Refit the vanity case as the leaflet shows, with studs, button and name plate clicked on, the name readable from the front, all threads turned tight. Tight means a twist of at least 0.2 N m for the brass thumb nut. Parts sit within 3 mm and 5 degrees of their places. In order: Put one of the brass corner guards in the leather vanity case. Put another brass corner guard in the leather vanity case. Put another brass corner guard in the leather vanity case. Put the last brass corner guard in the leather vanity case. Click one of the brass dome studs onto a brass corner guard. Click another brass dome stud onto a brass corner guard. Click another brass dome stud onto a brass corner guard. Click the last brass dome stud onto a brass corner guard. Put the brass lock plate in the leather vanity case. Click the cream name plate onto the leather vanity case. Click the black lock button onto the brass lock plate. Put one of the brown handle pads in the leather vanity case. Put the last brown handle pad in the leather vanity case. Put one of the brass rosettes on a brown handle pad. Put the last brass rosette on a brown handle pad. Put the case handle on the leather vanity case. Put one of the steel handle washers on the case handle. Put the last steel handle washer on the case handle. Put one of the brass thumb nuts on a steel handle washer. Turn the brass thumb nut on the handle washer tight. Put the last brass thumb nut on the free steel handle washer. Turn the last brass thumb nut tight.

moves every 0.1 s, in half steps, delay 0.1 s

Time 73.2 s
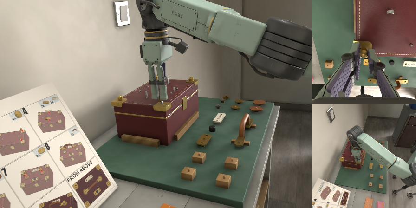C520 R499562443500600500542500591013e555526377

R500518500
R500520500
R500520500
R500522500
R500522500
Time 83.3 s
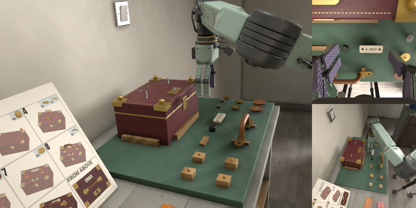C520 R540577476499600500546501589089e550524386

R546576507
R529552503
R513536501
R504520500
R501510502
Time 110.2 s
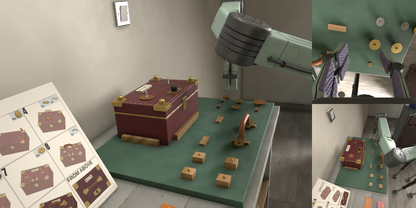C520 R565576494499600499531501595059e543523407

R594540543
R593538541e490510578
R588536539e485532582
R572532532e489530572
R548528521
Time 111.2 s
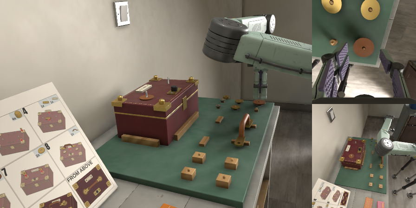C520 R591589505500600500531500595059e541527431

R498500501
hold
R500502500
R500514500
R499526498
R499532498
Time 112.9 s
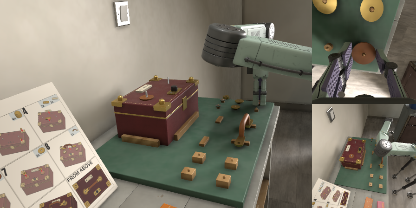C520 R591596505500600500531500595043e540530431

R500500500500500500490
hold
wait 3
R500488500
R497474499
R484460498
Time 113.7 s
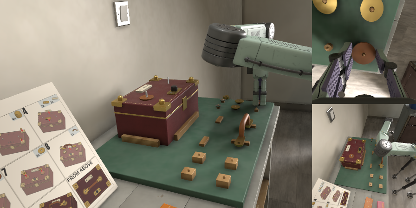C520 R591594505500600500531500595043e540529430

R464450496
R438444496
R419444493
R409444491
R409446491
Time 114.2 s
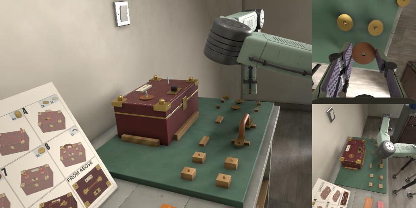C520 R577581504501600500531500595043e541527420

R407442490
R409444491
R407442491
R405446492
R405452490
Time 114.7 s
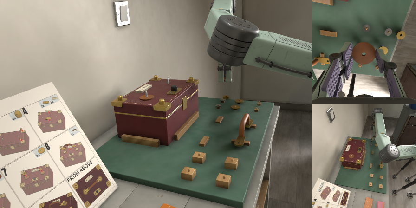C520 R553566502501600500531500595043e542525414

R400458490
R396470490
R394482491
R389490490
R394494491
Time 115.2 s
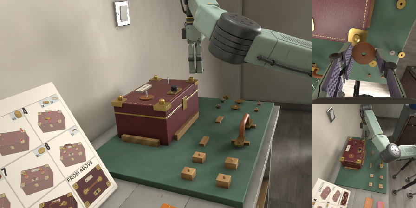C520 R527558499501600500531500595043e542524415

R403498491
R416500492
R444508496
R470512500
R487512501
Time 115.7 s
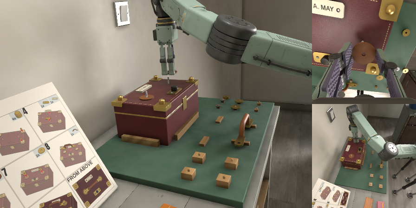C520 R507558497501600500531500595043e541526419

hold
hold
hold
R501504502
R501508502
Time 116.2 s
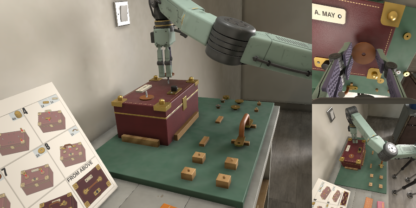C520 R506559497500600500531500595043e541526419

R500514500
R500518500
R500522500
R500526500
R500524500
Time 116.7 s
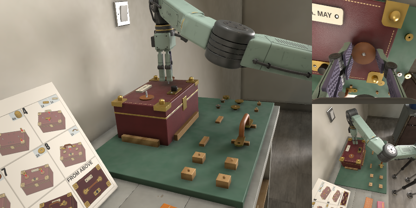C520 R506564497500600500531500595043e540528418

R500520500
R500512500
hold
hold
R500500500500500500510
hold
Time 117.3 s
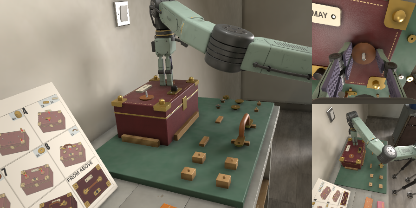C520 R506567497500600500531500595043e540530417

hold
hold
hold
hold
R500488500
R503476501
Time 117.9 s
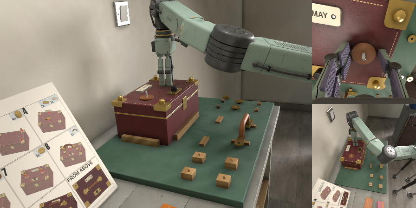C520 R506567497500600500531500595053e540529417

R520460502
R542456502500500500494
R572466502
R595486503
R607502502
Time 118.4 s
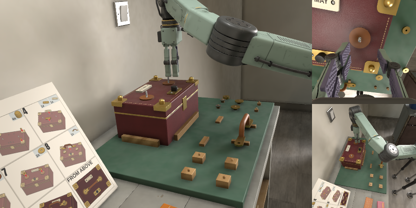C520 R516558497500600500531500595047e542525415

R610510503
R603526502
R601542503e501504487
R595560503
R586570503
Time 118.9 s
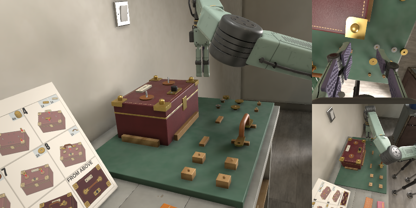C520 R543564498499600500531500595047e542525410

R578576504
R577578502
R571570503
R559560501
R539548501
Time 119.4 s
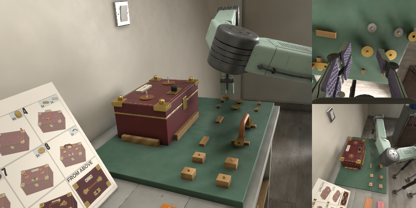C520 R563583499499600500531500595047e540531412

R520532500
R506518500
R503508501
hold
R500500500
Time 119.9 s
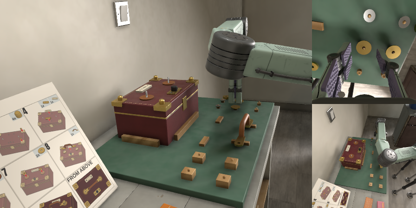C520 R567589499500600500531500595047e539533413

hold
hold
R500512500
R500526500
R500534500
R500532500
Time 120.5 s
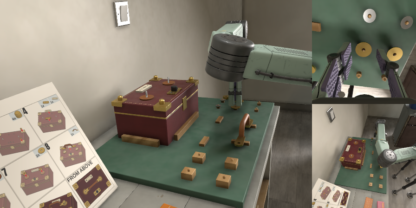C520 R567593499500600500531500595047e539535413

R500520500
hold
hold
R500498500500500500460
R500500500500500500460
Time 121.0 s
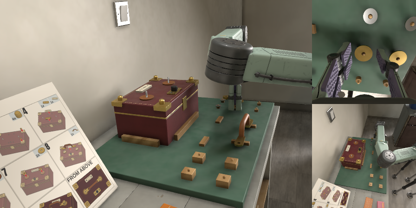C520 R567596499500600500531500595047e539536413

R500500500500500500460
R500500500500500500460
R500500500500500500466
hold
hold
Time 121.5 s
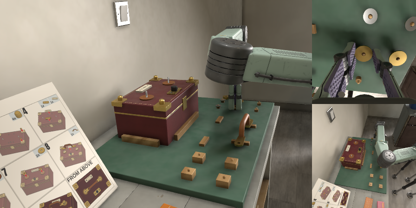C520 R567596499500600500531500595031e539536413

hold
hold
hold
R500488500
R497474499
R481456491
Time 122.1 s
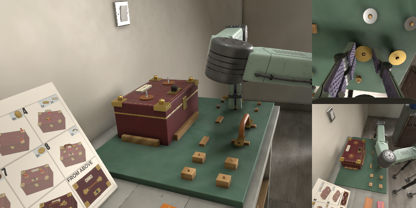C520 R567593499500600500531500595031e539535413

R462446481
R443436472
R431432466
R423428463
R423430463
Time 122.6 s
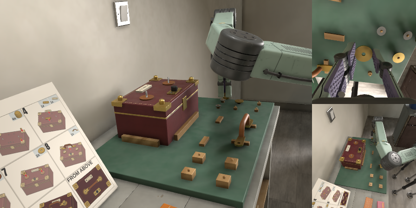C520 R552577492501600500531499595031e542531403

R419430463
R418432461
R415442458e514478477
R408452456e521462474
R404468454e520466476
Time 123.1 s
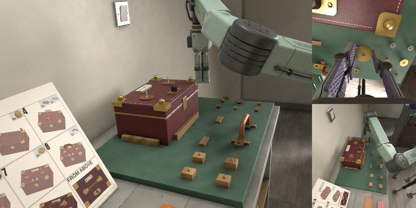C520 R531561481501600500531500595031e546525396

R402478453
R399488451
R399492451
R397496452
R400498453
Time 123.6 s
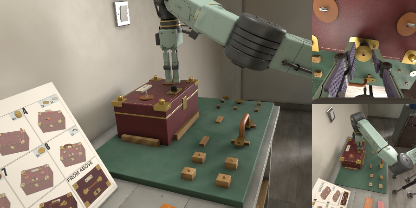C520 R505557469501600500531499595031e547524394

R408498456
R421500462
R443506474
R469514487
R485514495
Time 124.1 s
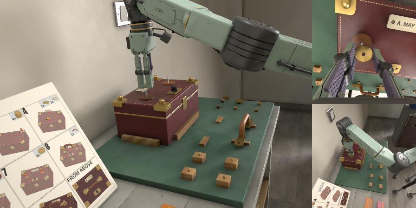C520 R488558460501600500531500595031e545525397

hold
R501502502
hold
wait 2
R500502500
R500506500
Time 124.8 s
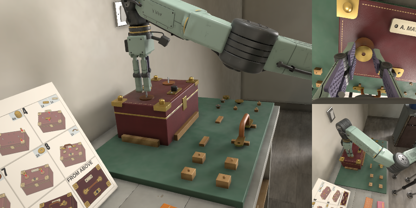C520 R487559460500600500531500595031e545526397

R500510500
R500514500
R498520501
R498522501
R500522500
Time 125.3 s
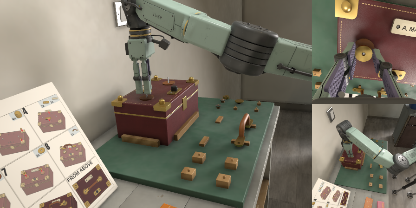C520 R487563460500600500531500595031e544528396

R502518499
hold
hold
hold
R500500500500500500510
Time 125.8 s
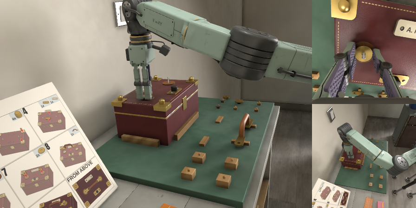C520 R487566460500600500531500595031e544529395

hold
hold
hold
hold
hold
R500488500
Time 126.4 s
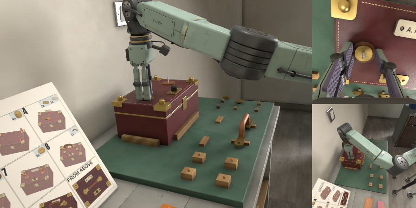C520 R487566460500600500531500595041e544529395

R503474501
R518460512
R539458525500500500506
R565472542
R585488553
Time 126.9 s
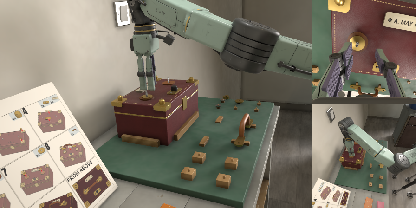C520 R495557465500600500531500595047e545525396

R596500557
R598504558
R597506559
R597506561
R597506559
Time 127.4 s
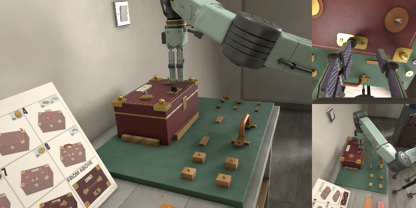C520 R519558480499600500531501595047e546523398

R597508559
R597518559e496486532
R592528559
R586542555
R585552553
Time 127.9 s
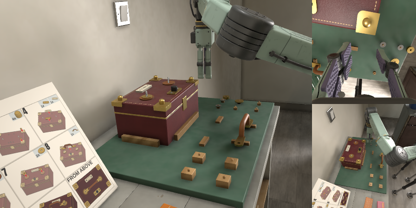C520 R543564495499600500531501595047e544520407

R585560551
R582560550
R579560549
R579558549
R575554544
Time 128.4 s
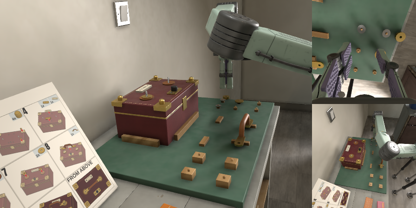C520 R564579508500600499531501595047e542523421

R564548538
R544540527
R524530516
R509518507
R500508500
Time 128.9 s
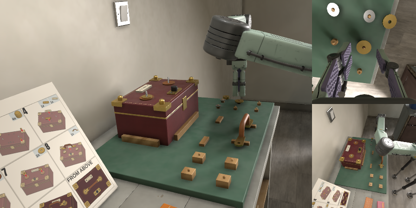C520 R575589514500600500531500595047e541526430

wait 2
R500500500
hold
R500502500
R500514500
R502526499
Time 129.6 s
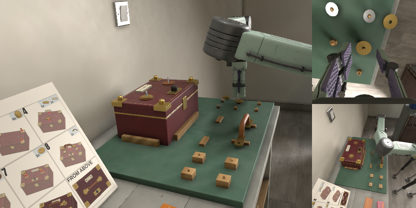C520 R574590514500600500531500595047e541526430

R502532499
R500530500
R500520500
hold
hold
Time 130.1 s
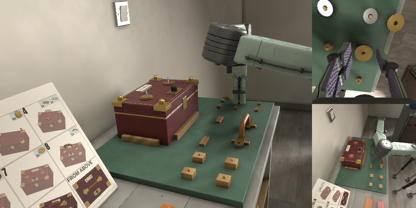C520 R575596514500600500531500595047e540529431

R500500500500500500460
R500500500500500500460
R500500500500500500460
R500500500500500500460
R500500500500500500465
hold
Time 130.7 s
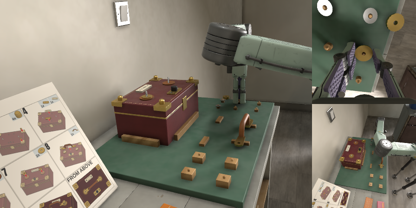C520 R575596514500600500531500595032e540529431

hold
hold
hold
hold
R500488500
R497474499
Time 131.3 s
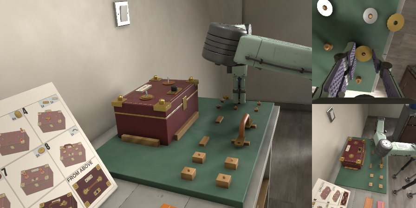C520 R575596514500600500531500595031e540529430

R483458496
R466446492
R444434487
R432430483
R425426482
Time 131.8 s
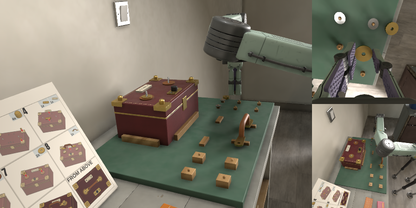C520 R566583512500600500531500595031e541524424

R424426480
R425430482
R422430481
R415438479
R407450476
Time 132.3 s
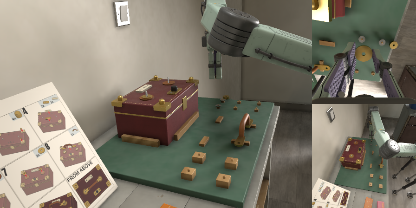C520 R547564507501600500531500595031e543520418

R400466475
R396480475
R396492475
R396494475
R407498476
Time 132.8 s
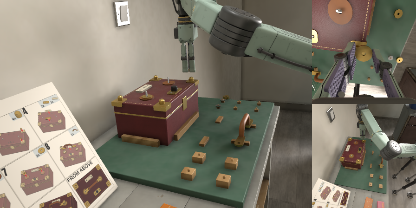C520 R521557500501600500531500595031e543521417

R420500480
R447508488
R472512495
R489512500
R496508502
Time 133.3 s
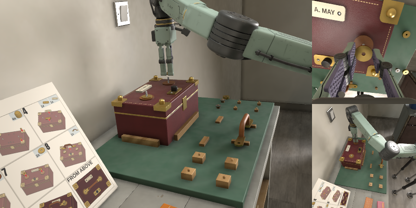C520 R506558497500600500531500595031e542523418

hold
hold
hold
R500502500
R500504500
R498510501
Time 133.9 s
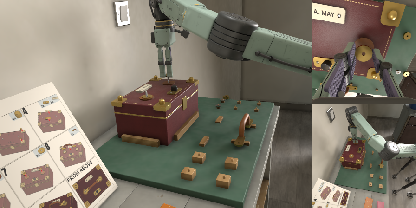C520 R506559497500600500531500595031e542523418

R498514501
R500520500
R500522500
R500520500
R500516500
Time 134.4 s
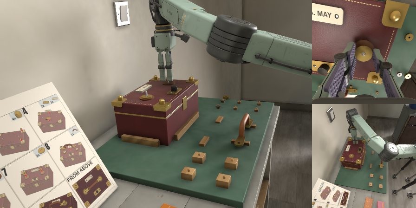C520 R506564497500600500531500595031e541525417

R500510500
hold
hold
hold
R500500500500500500510
hold
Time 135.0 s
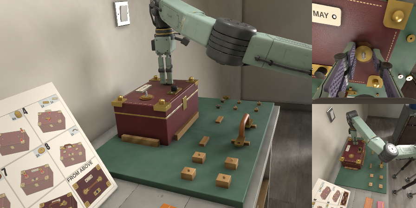C520 R506565497500600500531500595031e541526417

hold
hold
hold
hold
R500488500
R503474497500498500500
